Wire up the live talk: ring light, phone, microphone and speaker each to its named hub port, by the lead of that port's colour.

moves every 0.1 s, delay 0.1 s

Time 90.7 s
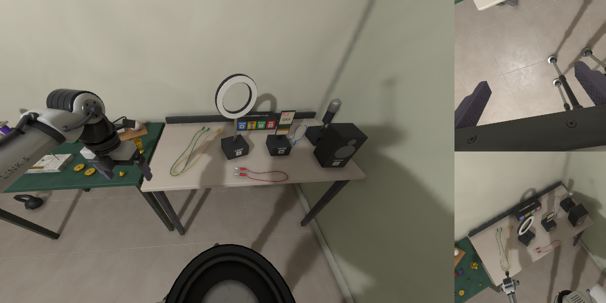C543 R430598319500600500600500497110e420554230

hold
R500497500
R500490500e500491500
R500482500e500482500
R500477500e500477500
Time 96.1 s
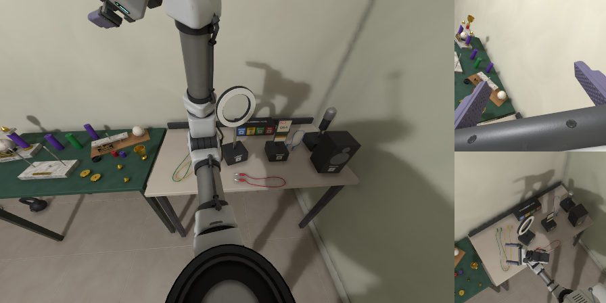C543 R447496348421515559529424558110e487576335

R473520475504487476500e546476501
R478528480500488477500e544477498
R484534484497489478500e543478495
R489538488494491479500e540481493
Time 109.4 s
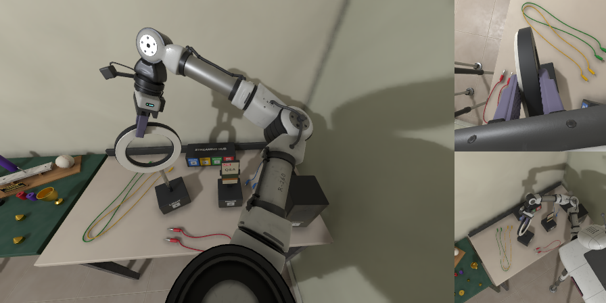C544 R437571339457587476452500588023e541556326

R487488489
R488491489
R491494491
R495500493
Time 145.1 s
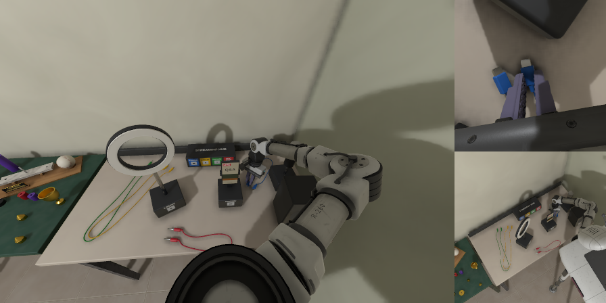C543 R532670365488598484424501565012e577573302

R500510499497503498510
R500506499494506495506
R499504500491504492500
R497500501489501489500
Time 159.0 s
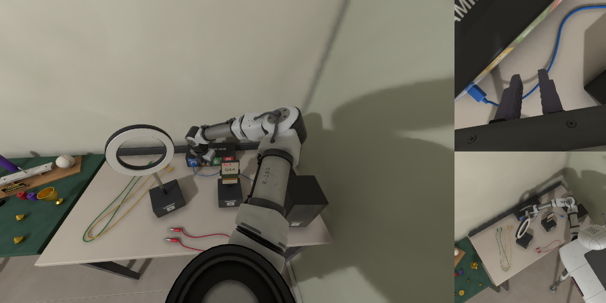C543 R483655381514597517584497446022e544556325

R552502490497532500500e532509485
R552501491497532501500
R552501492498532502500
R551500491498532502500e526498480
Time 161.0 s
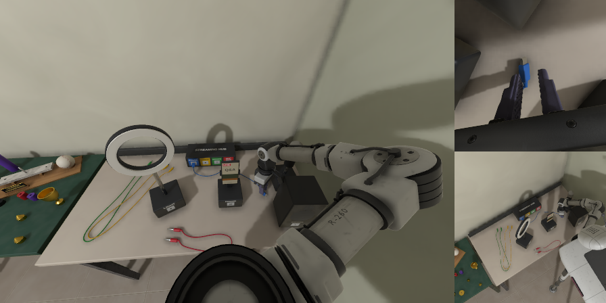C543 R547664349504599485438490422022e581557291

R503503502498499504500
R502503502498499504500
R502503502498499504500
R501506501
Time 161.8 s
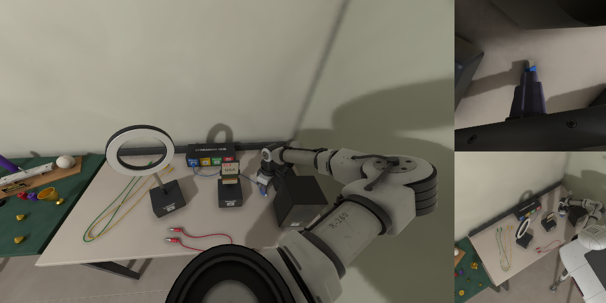C543 R549668351502599487440491421000e583562290

R500507500
R497506497
R495504495
R496502496
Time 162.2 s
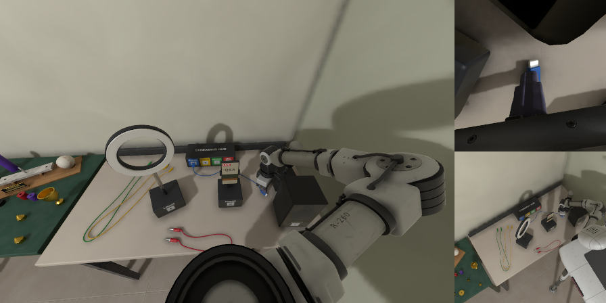C543 R549668351505600493439497420000e582559289

R498501497
R499499499
R499497500500499500528
R498494502501498498500
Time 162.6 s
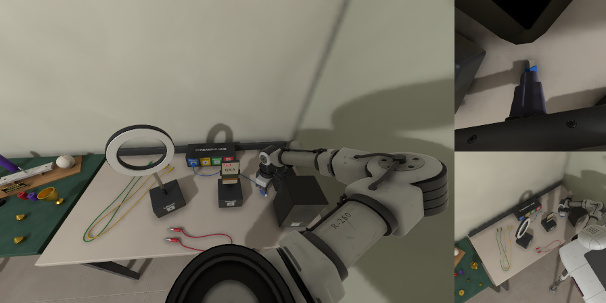C543 R549667350505600492440497420000e582558288

R496493504502497496500
R497496503501497497500e498498502
R498499501
R500500500
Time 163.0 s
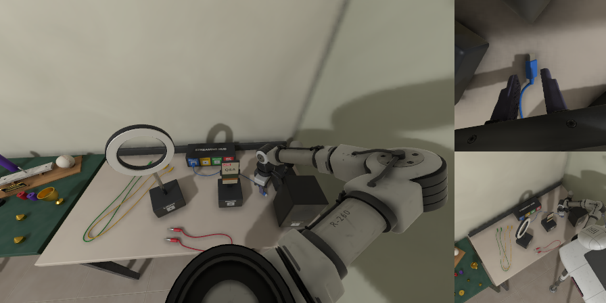C543 R548665351509599494443500418028e581556289

hold
hold
hold
R501501499499501502472
R501501498497502504500
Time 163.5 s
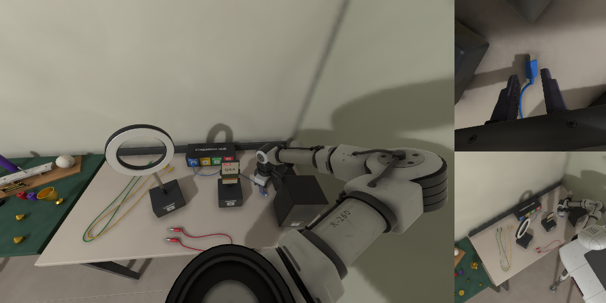C543 R547665351509599494443500418028e581557289

R501501498495503505500
R501501498495503505500
R501502498496503505500
R502502498496503504500
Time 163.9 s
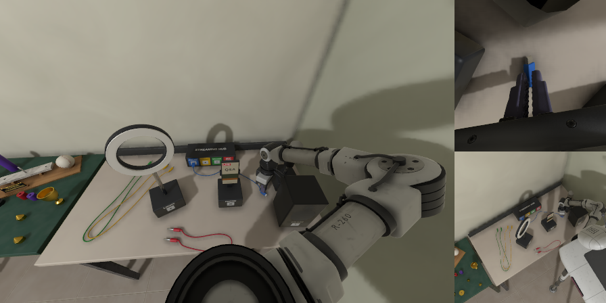C543 R548666350500599486439489421000e583561288

R501506499
R501509500500501500500
R501508501504500497500
R503507502508500494500
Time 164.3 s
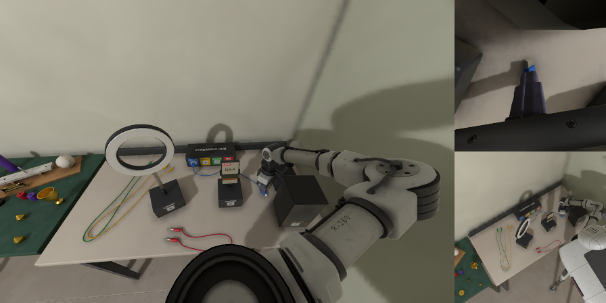C543 R549667350500599487438490422000e584562289

R502508501506500495500
R500510500
R501509500500498500500
R505505504500496500500e499502503
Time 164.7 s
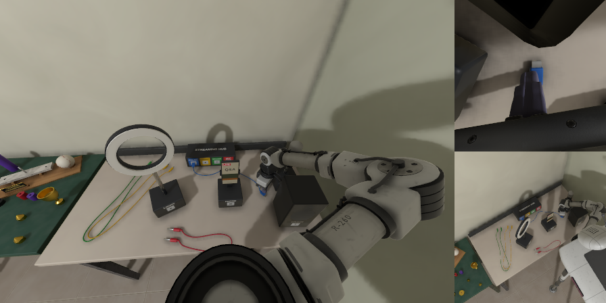C543 R550669351504600492438497421000e584562288

R509503507500493500500e498500504
R509503508500492500500e499502503
R509502508500493499500
R508502506500495499500
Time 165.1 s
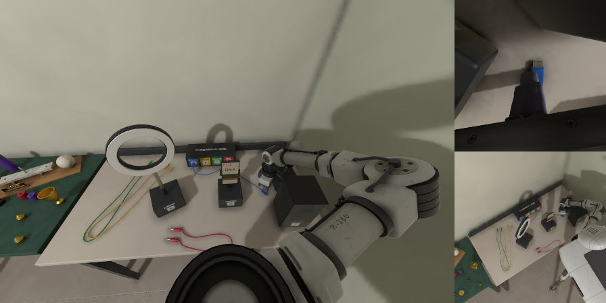C543 R552670354504600493446496416000e583562289

R504500503
R502498501
R501497501501499499500
R501496501
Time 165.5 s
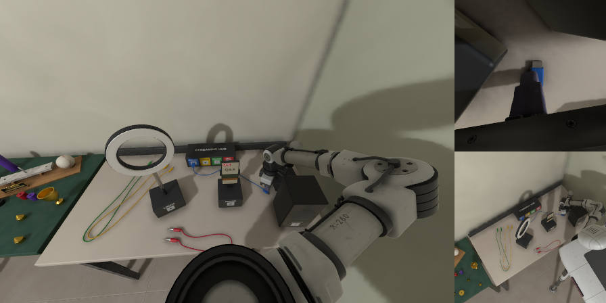C543 R554669354505600493449496414000e583562289

R500494500500500500500
R499494500500501500528
R496493501501504498500
R493492501502507497500
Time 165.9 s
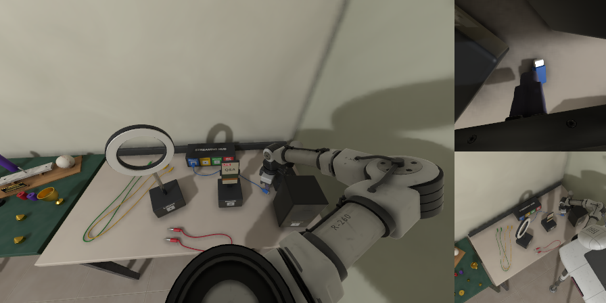C543 R553667355506600493448497415000e583561288

R494494501501505497500
hold
R500500500500500500500
hold
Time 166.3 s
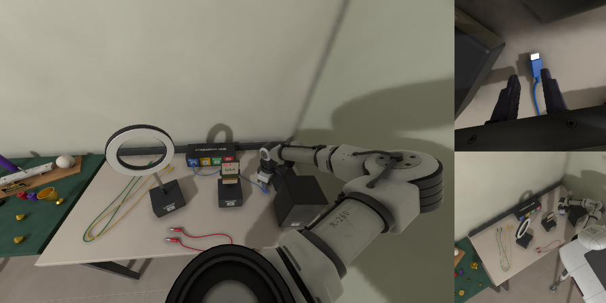C543 R552665355509599494443500418028e582558290

hold
hold
R497509497500505500503
R495517494500508500500
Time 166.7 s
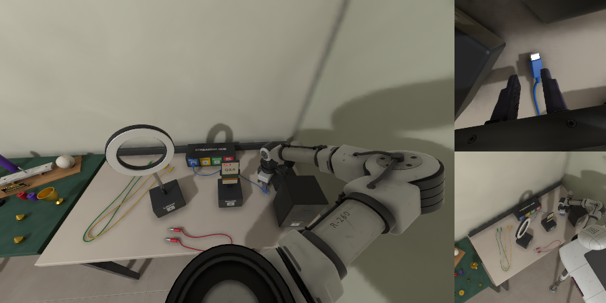C543 R552665355508599494442500418028e582558289

R496514495500506500500
R498507498
hold
R500501500
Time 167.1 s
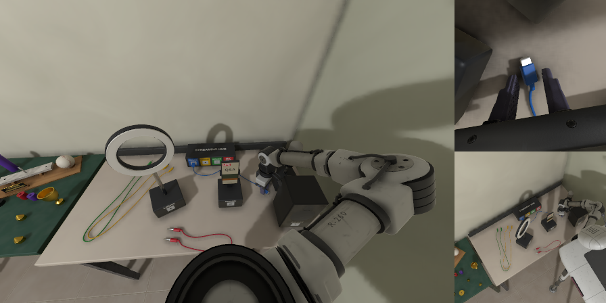C543 R550670353508599494437500423031e582562290

R500500501500500500497
hold
R500500500
R500501500500500500496
hold
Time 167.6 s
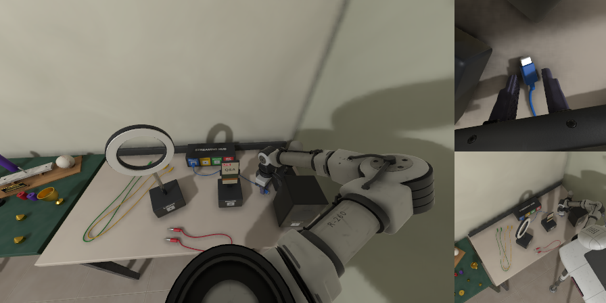C543 R550670353508599494437500423027e582562291

R500500500500500500497
hold
R500500500500500500497
hold
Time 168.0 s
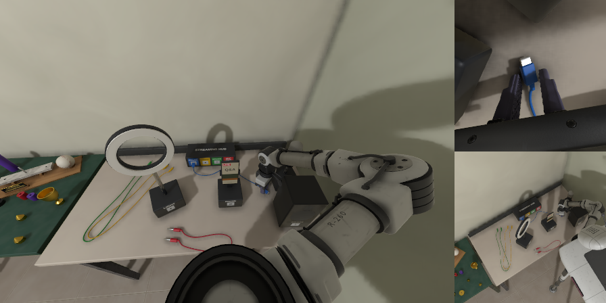C543 R550670353508599494436500423024e582562291

R500500500500500500497
hold
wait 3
R500501500e498497502
R500504500
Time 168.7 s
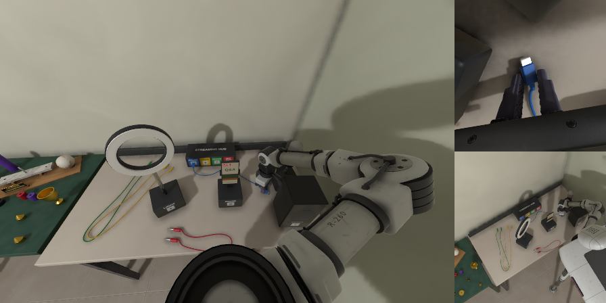C543 R550670353508599494436500423019e582562291

R500506500
R500509500
R501509500
R500505500500500500497
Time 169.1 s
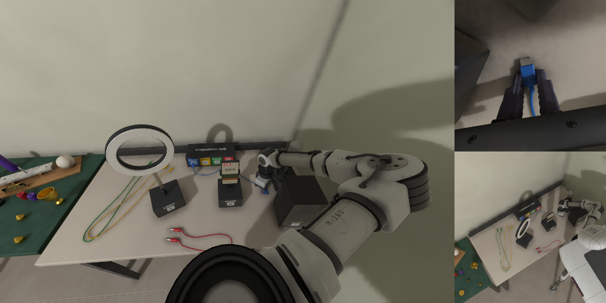C543 R550672353508599494436500423018e582562292

hold
hold
hold
hold
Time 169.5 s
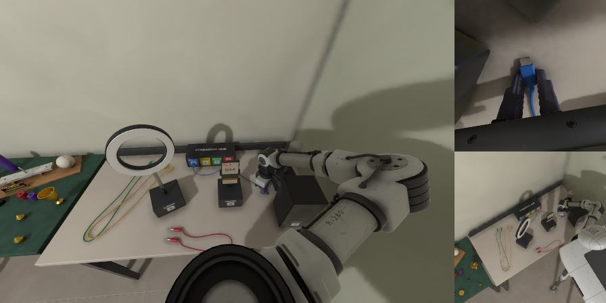C543 R550672353508599494437500423017e582562292

R500501501
hold
hold
R500501500
hold
